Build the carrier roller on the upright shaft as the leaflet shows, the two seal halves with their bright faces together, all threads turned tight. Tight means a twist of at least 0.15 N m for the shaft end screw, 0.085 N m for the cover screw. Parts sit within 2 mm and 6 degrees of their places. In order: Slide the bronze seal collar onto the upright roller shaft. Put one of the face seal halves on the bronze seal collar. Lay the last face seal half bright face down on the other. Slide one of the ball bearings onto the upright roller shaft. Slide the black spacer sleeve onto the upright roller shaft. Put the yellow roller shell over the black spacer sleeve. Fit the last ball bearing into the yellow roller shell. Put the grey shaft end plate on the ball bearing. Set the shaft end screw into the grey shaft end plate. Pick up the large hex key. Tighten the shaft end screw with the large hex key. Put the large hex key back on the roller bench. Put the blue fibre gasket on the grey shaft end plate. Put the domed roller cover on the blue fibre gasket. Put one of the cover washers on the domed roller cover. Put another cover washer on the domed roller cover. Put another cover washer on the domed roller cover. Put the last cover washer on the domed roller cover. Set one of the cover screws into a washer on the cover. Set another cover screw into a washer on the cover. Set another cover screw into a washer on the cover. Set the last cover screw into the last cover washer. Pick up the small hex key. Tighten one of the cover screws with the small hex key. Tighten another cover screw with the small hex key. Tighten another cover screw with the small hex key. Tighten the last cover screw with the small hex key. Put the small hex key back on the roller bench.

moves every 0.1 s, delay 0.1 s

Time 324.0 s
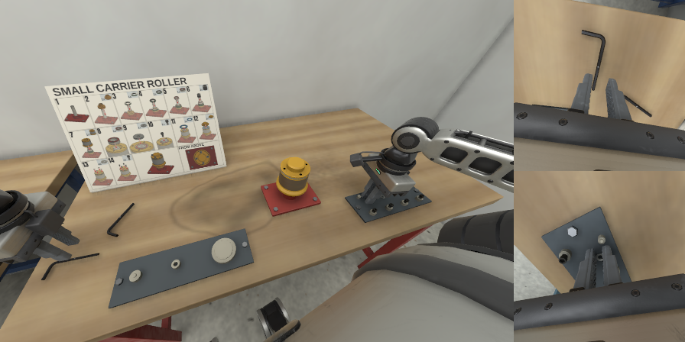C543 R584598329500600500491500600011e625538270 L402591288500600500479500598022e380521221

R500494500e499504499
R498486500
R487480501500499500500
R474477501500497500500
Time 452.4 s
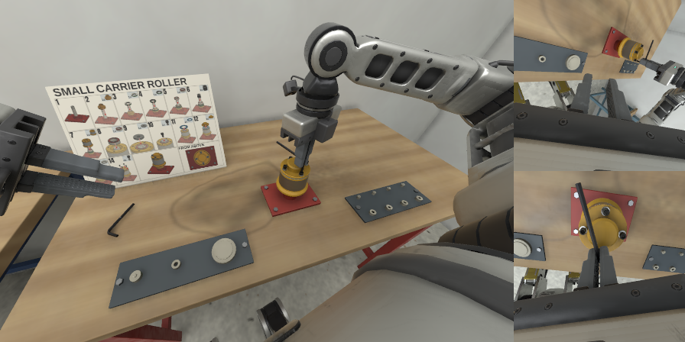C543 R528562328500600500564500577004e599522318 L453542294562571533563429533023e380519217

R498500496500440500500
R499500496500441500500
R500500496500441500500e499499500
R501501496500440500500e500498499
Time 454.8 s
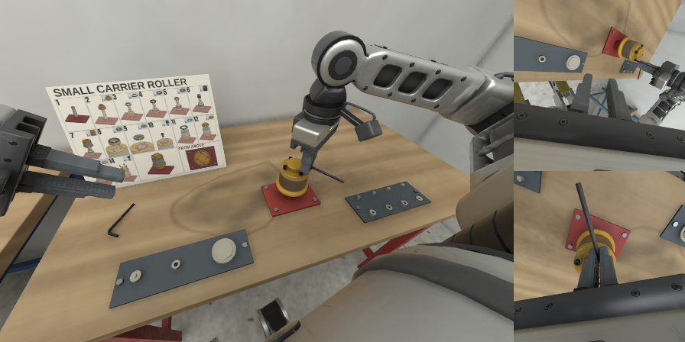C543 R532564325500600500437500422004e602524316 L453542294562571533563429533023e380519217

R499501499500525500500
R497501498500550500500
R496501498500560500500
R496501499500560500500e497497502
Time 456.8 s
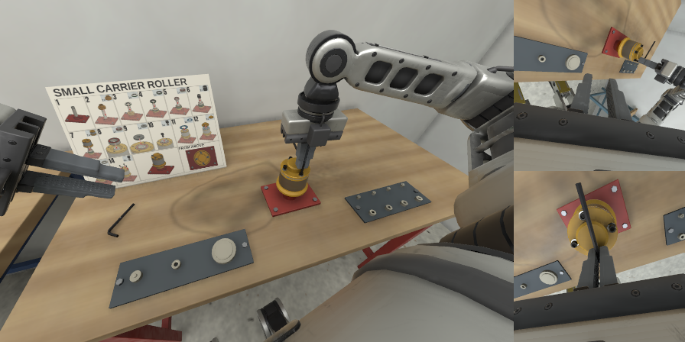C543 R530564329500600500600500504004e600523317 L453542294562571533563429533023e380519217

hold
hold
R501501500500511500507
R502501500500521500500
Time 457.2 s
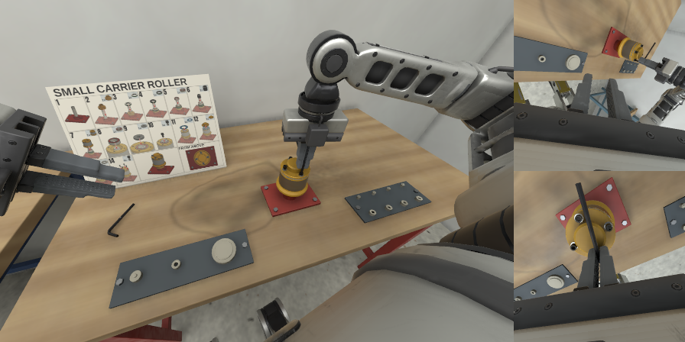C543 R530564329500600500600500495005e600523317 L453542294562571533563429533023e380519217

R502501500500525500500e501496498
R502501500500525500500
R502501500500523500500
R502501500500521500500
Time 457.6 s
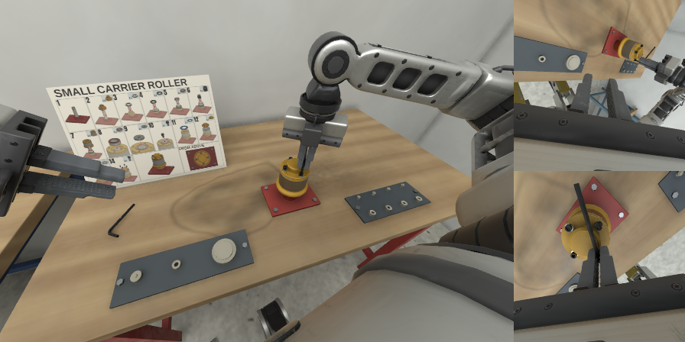C543 R531565329500600500592500461005e601522316 L453543294562571533563429533023e380519217

R501501500500520500500
R501501500500518500500
R501501500500511500500
R501501500500505500507
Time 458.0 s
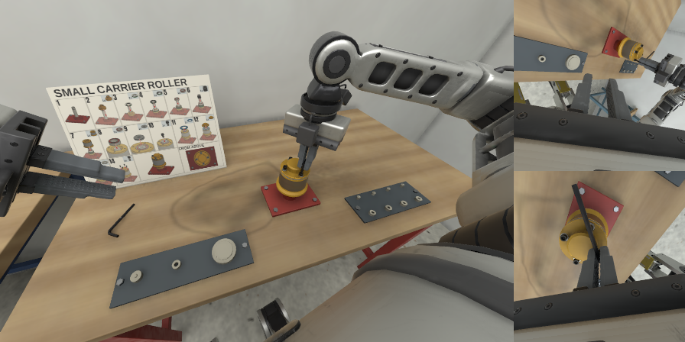C543 R531565328500600500581500441005e601522316 L453543294562571533563429533023e380519217

hold
hold
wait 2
R500500501501495500490
R500500501501490500500
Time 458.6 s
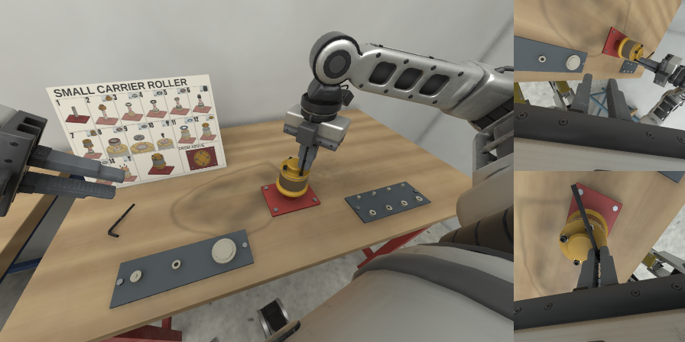C543 R531565328500600500580500440005e601522316 L453543294562571533563429533023e380519217

R500500501500492500500
R500499500500496500500
R500499500500497500500
R500498500500497500500
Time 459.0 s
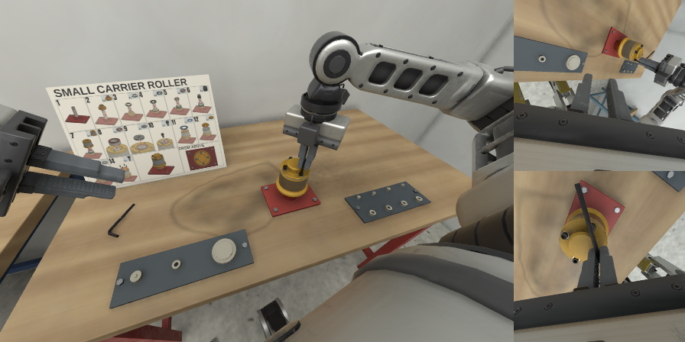C544 R531564328500600500586500448004e601522316 L453543294562571533563429533023e380519217

R500497500500497500500
R500496500
hold
hold
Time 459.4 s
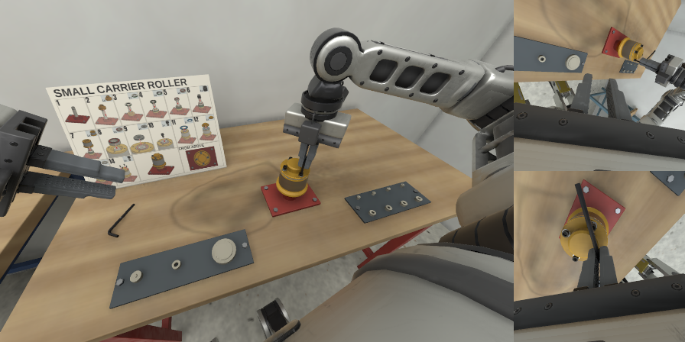C543 R531563328500600500587500451004e601522316 L453543294562571533563429533023e380519217

hold
R500493500
R500487500500497499500
R499489500500483500500
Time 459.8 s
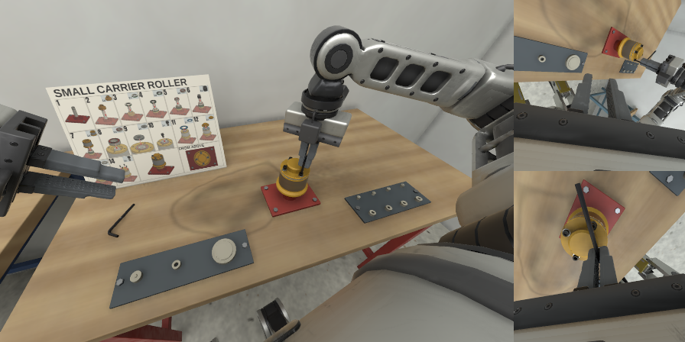C543 R531561328500600500587500452004e600521317 L453543294562571533563429533023e380519217

R498495501500468500500
R498498500500455500500
R497498500500448500500e497498502
R497497500500445500500
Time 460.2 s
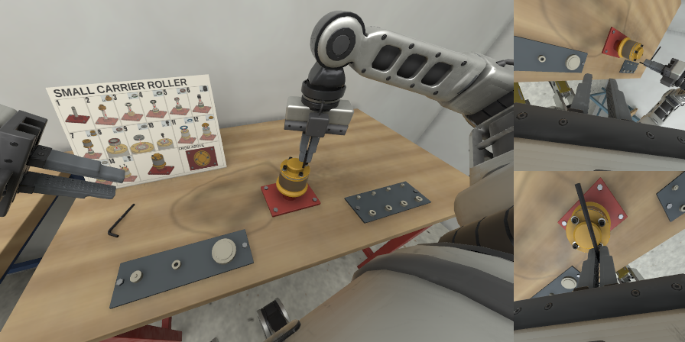C543 R530559328500600500600500502004e599521317 L453543294562571533563429533023e380519217

R497496500500445500500
R497497500500445500500
R497498500500445500500
R497498501500445500500e498499502
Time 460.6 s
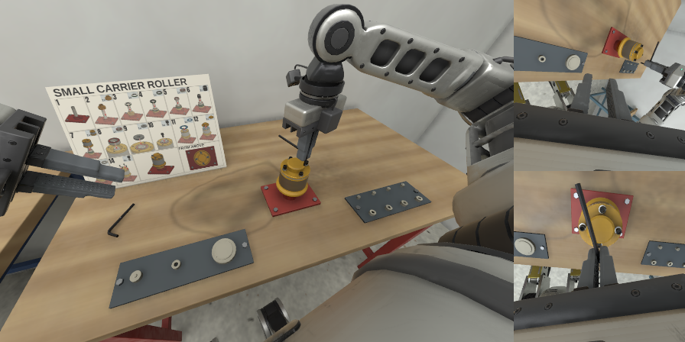C543 R529557328500600500567500574004e598521319 L453542294562571533563429533023e380519217

R497498501500445500500
R497499500500444500500
R497500500500444500500
R497500500500445500500
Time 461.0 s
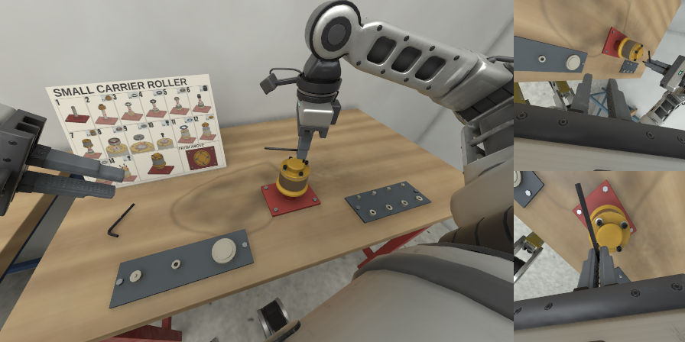C543 R528557328500600500491500600004e596522320 L453542294562571533563429533023e380519217

R497500500500445500500e497499502
R497501500500445500500
R497502500500444500500
R497503500500444500500
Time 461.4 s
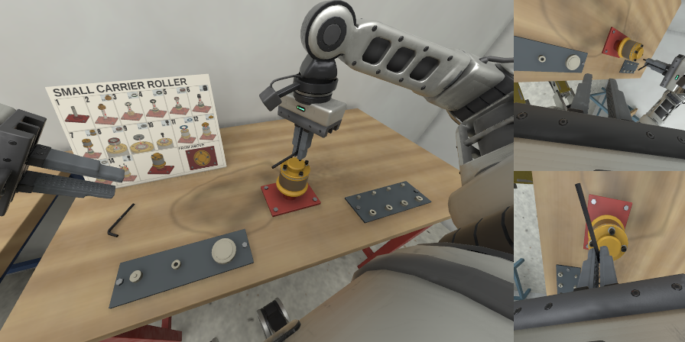C543 R526557329500600500422500562004e595522321 L453542294562571533563429533023e380519217

R497503500500445500500
R497503500500445500500
R497503501500445500500e500501501
R497503501500446500500
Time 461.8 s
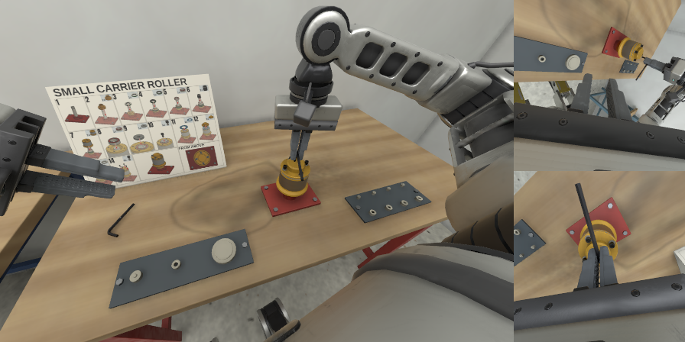C543 R525558329500600500401500485004e594524322 L453542294562571533563429533023e380519217

R497503500500449500500
R498503499499459500500
R499502500500471500500
R500501500500485500500
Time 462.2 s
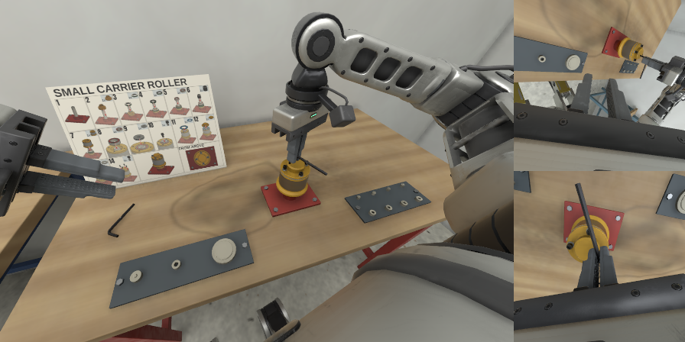C543 R524560329501600500432500427004e593525323 L453543294562571533563429533023e380519217

R500500500
hold
hold
R497503503500490501500
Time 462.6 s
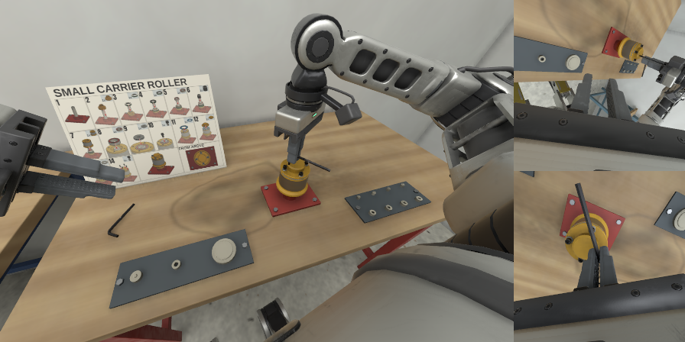C543 R524560329501600500438500421004e593525323 L453543294562571533563429533023e380519217

R494506506500481501500
R496507505500486500500
R498505502
R500504500500501500500
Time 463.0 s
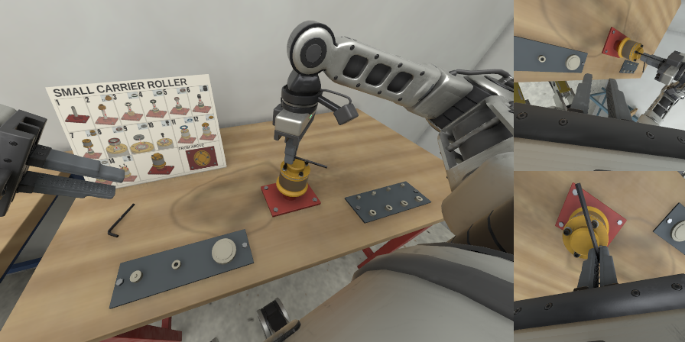C543 R523562330500600500454500411004e592526323 L453543294562571533563429533023e380519217

R500503500500504500500
R500502499500509500500
R499502499500513500500
R499502499500515500500
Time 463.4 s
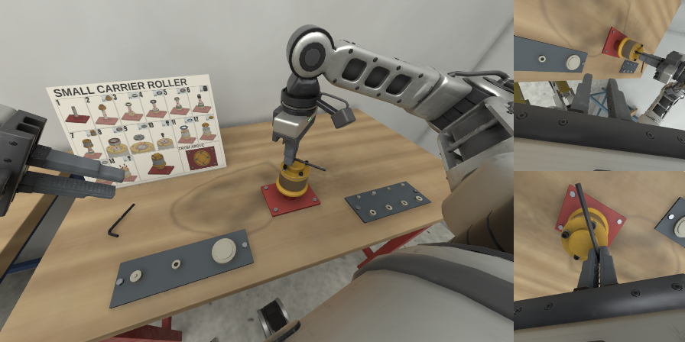C543 R522563330500600500443500418004e592527323 L453542294562571533563429533023e380519217

R499503500500515500500e502497500
R499503500500509500500
hold
hold
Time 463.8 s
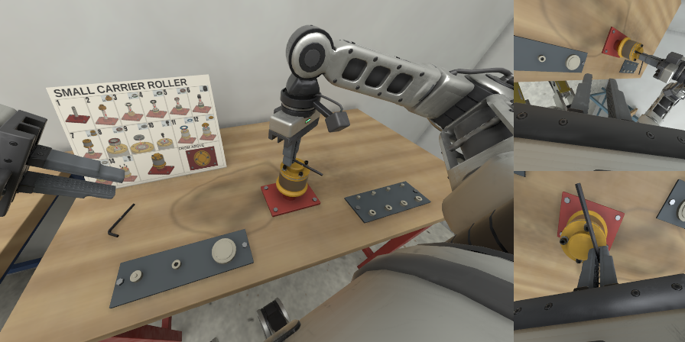C543 R522563330500600500433500426004e592526323 L453543294562571533563429533023e380519217

R500501500
R500498500
R500498500500498500500
R500498501500495500500
R501499501500490500500
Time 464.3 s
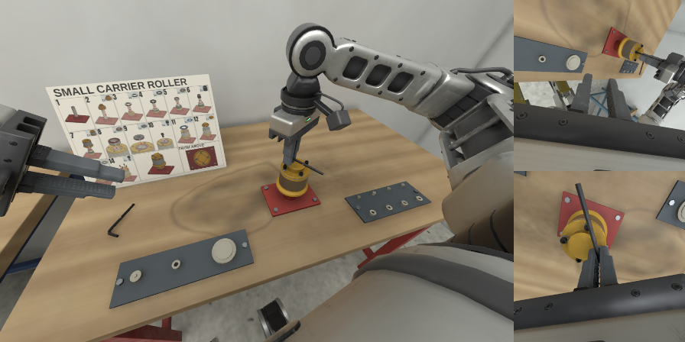C543 R522562330500600500435500424004e592525323 L453542294562571533563429533023e380519217

R501500501500488500500
R500501500500492500500
R500502500
R500503500500501500500
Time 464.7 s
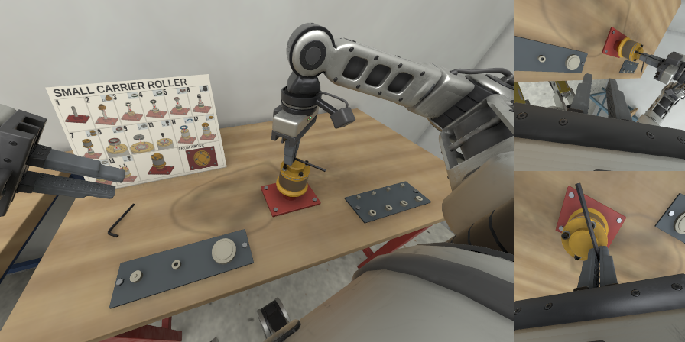C543 R522563330500600500445500417004e592526323 L453542294562571533563429533023e380519217

R500503500500505500500
R499503500500513500500
R499503499500518500500
R499503499500513500500
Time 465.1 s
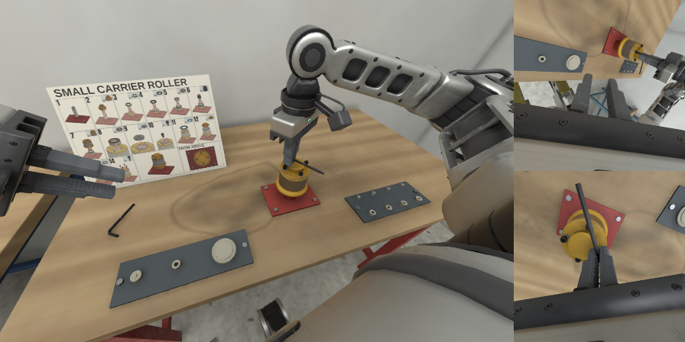C543 R522563330500600500432500426004e592526323 L453543294562571533563429533023e380519217

hold
R500503500
R500503500499501500500
hold
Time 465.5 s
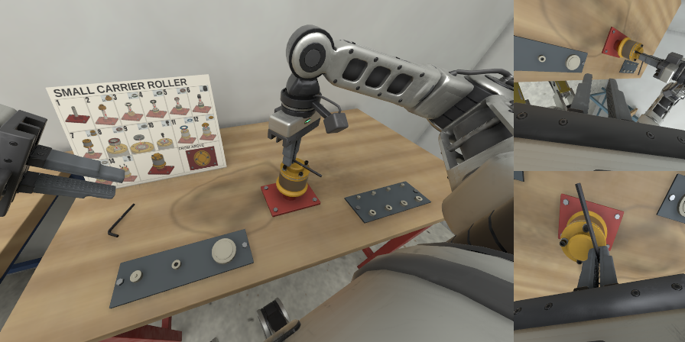C543 R522563330500600500429500430004e592526323 L453543294562571533563429533023e380519217

hold
R500501500
R500498500500501499500
R499497500500507499500
R499498499500516500500
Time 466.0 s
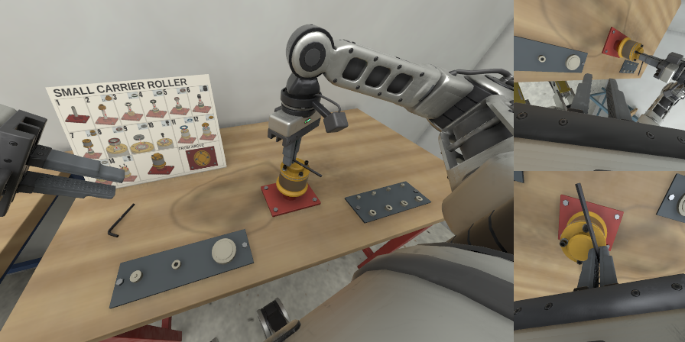C544 R522562330500600500427500431004e591526324 L453543294562571533563429533023e380519217

R498499499500528501500
R498500499500535500500
R498502499500524500500
R499503500500509500500
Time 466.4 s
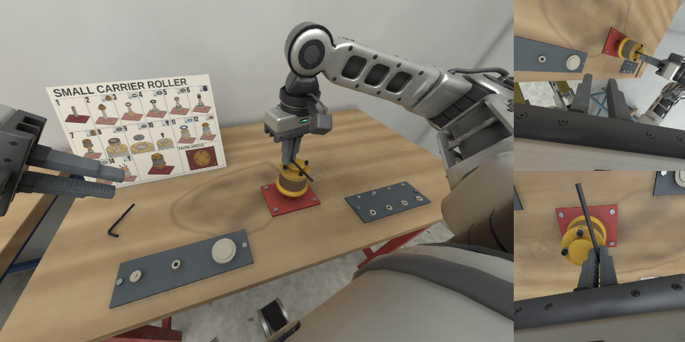C543 R521562329500600500406500465004e591526324 L453542294562571533563429533023e380519217

R500503500
R501503500
R500503500
R500503500
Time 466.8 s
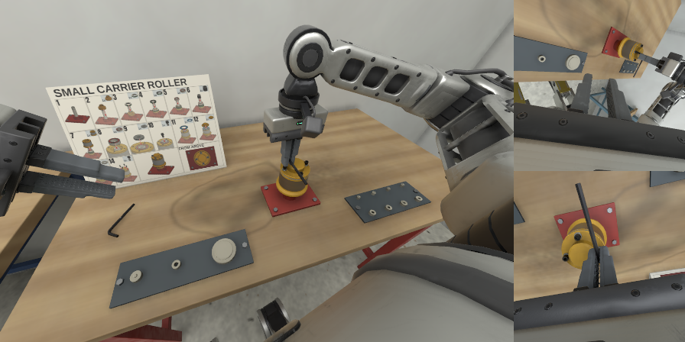C543 R521563329500600500405500468004e591526324 L453542294562571533563429533023e380519217

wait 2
R500501500
R500498500
R500497500500496500500
R501498501500491500500
R501499501500484500500e501498500
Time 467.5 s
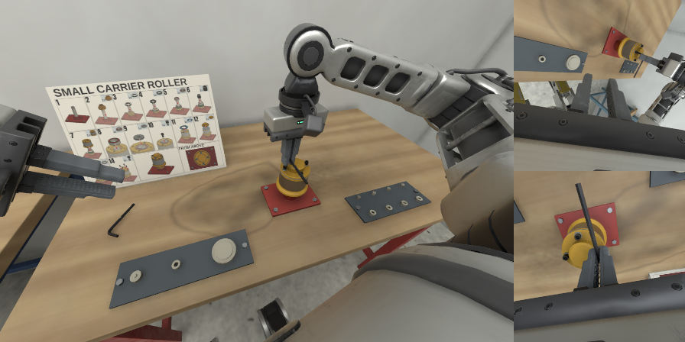C543 R521562329500600500406500465004e591526324 L453542294562571533563429533023e380519217

R501500501500481500500
R501501500500487500500
R501503500
R500504500
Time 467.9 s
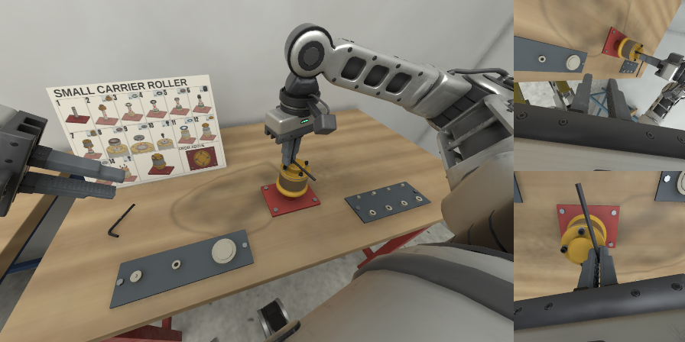C543 R522563330500600500416500446004e591526323 L453543294562571533563429533023e380519217

R500504500
hold
hold
R500501500
R500498500500501500500
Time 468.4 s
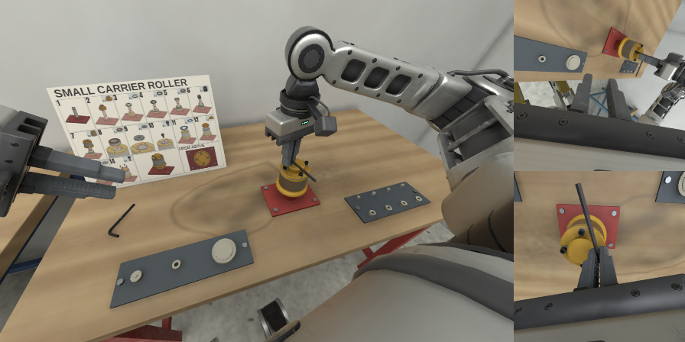C543 R522563330500600500416500446004e591526324 L453543294562571533563429533023e380519217

R499497500500508500500
R499498499500518500500
R498499499500530500500
R497500499500537500500e498496501 Le500501500
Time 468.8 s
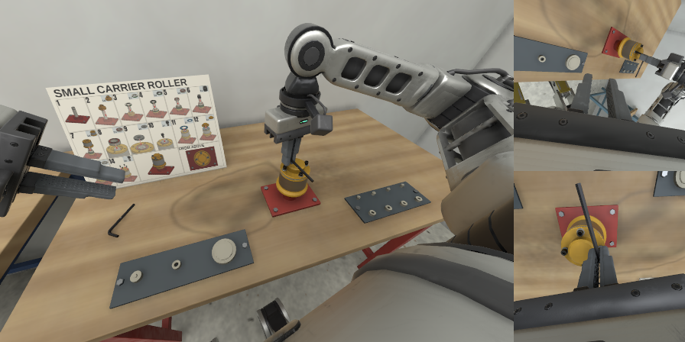C543 R522562329500600500407500463004e591526324 L453543294562571533563429533023e380519217

R498501500500526500500
R499502500500510500500
R500504500
R500504500
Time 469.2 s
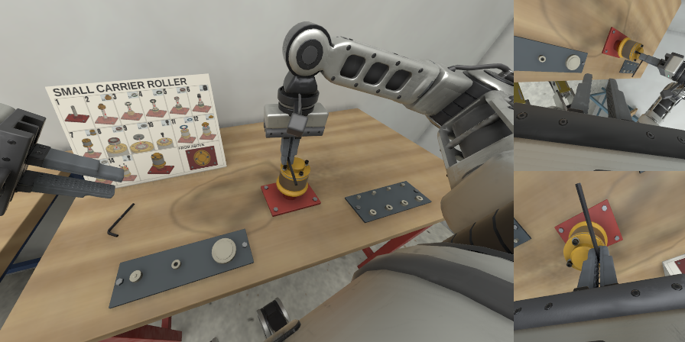C543 R521562329500600500400500492004e591525324 L453542294562571533563429533023e380519217

R500503500
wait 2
R500501500
R500498500499498500500
R501497500499488500500
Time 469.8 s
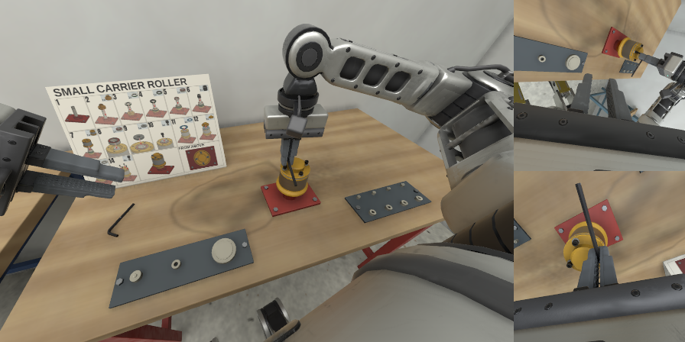C543 R521562329500600500400500492004e591525324 L453542294562571533563429533023e380519217

R503496501500476500500
R504497501500468500500
R504498501500465500500
R504498500500464500500
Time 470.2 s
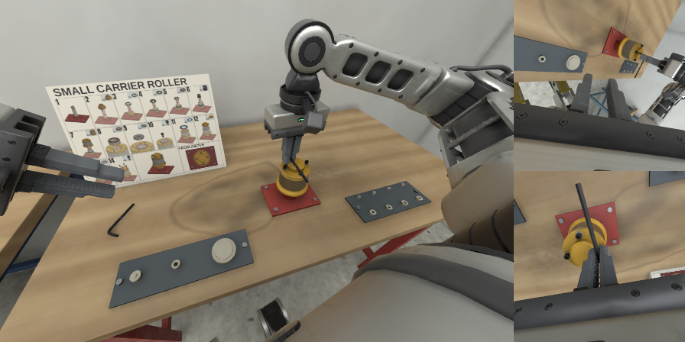C543 R522561330500600500410500457004e591525323 L453542294562571533563429533023e380519217

R504497500500464500500
R504497501500464500500
R504498501500465500500e504498498
R504498501500469500500e503498497
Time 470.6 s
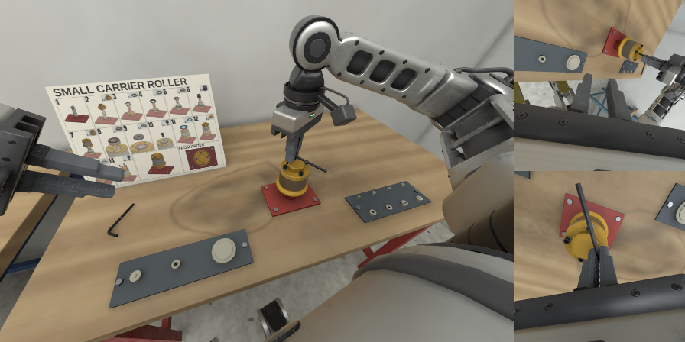C544 R524560330500600500444500417004e593525323 L453542294562571533563429533023e380519217

R503498500500475500500e502498498
R501499500500486500500
R500499500500495500500
R500500500
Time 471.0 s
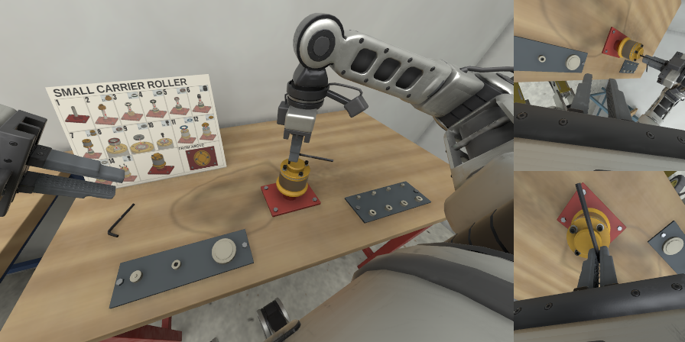C543 R525560330500600500471500404004e593525322 L453542294562571533563429533023e380519217

hold
R500500500500502500500
R499501500500512500500
R497501500500523500500
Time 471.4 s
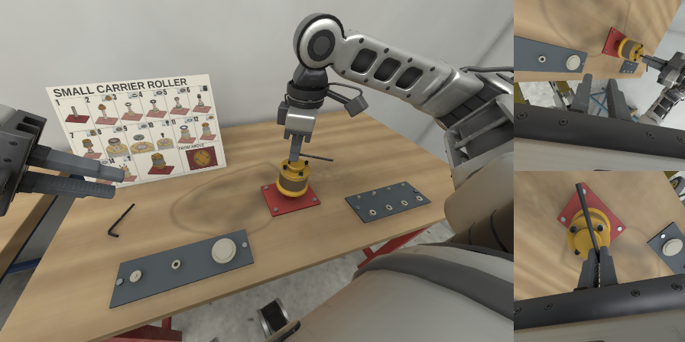C543 R525560330500600500469500405004e593525322 L453542294562571533563429533023e380519217

R495502500500533500500
R494502499500539500500
R495501499500534500500
R497501500500524500500
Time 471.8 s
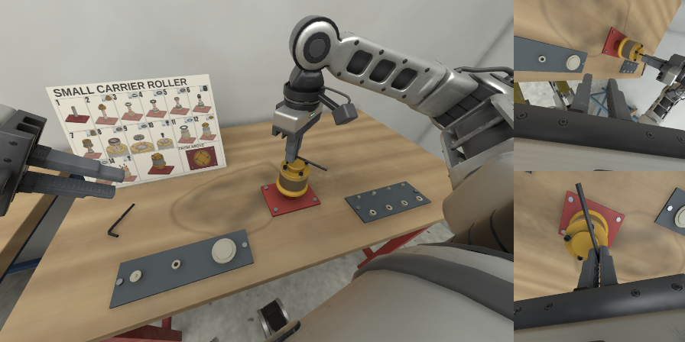C543 R523560330500600500427500431004e592525323 L453542294562571533563429533023e380519217

R498502500500513500500
R499504500
R500505500
R500504500
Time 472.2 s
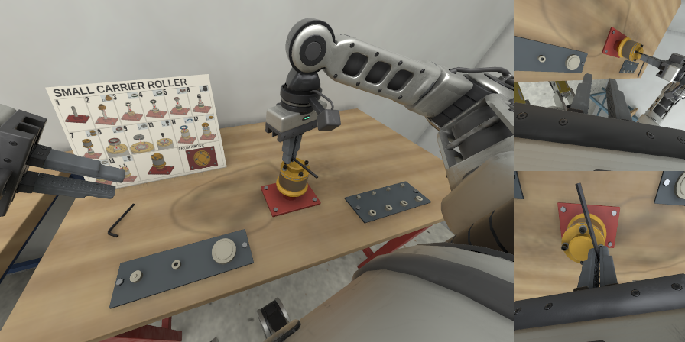C543 R522562330500600500417500444004e591526324 L453542294562571533563429533023e380519217

R500503500500501500500
R500503499500504500500
R500502499500509500500
R499502500500512499500
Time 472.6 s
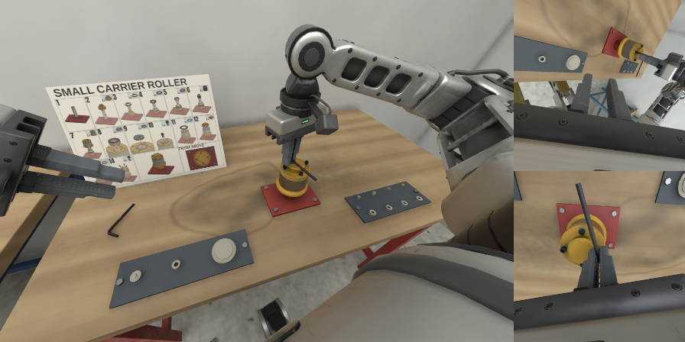C543 R522563330499600500415500448004e591526323 L453542294562571533563429533023e380519217

R499502500500514499500
R499502500500515500500e500498501
R500501500500510500500
R500501500
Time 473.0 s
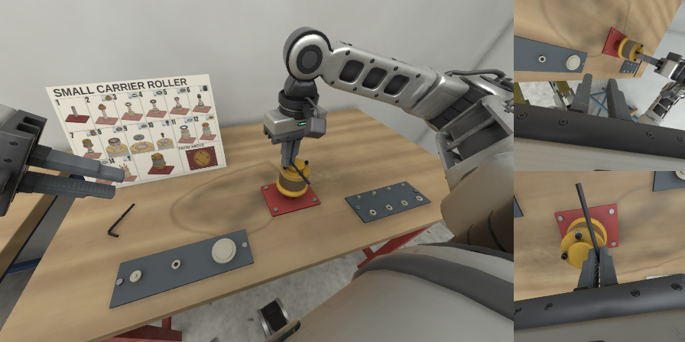C543 R521563329500600500406500466004e591526324 L453542294562571533563429533023e380519217

hold
hold
R498501500500524500500
R497501500500548500500
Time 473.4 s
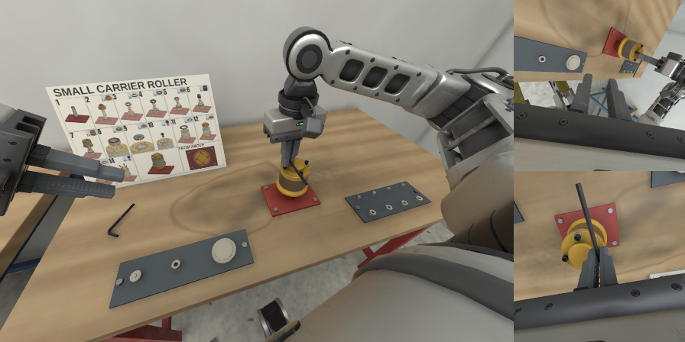C543 R521563329500600500404500471004e591526324 L453542294562571533563429533023e380519217

R496501501500557500500e498498502
R496502501500558500500e497497502
R496502502500559500500e497497502
R497501503500558500500e497498502 Le500499499
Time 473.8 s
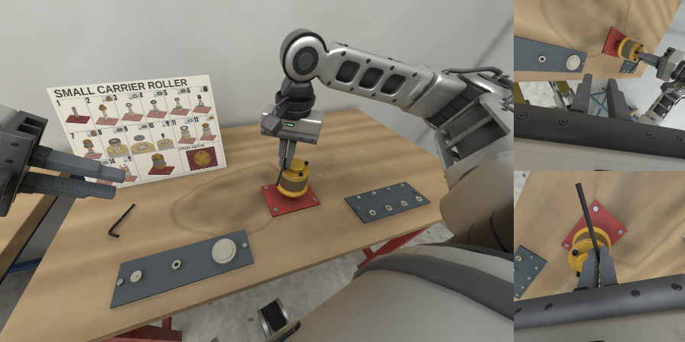C543 R520564330500600500415500552004e589525325 L453543294562571533563429533023e380519217

R498501504500558500500
R498501504500558500500
R499502504500559499500
R500502504500559499500e499497500
